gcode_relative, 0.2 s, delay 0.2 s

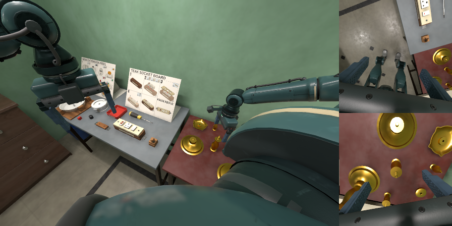R 276 -479 190, 0 1 -100, 85 -53 0, 110. L 416 14 443, 0 0 -100, 0 -100 0, 110. Base. Camera 99 -45 674, 61 -40 -68, -54 -84 0

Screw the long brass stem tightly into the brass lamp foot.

T1 G91 G1 X-3.9 Y-1.6 Z-6.2 A-0.1 B0.1 C2.1 S110.0
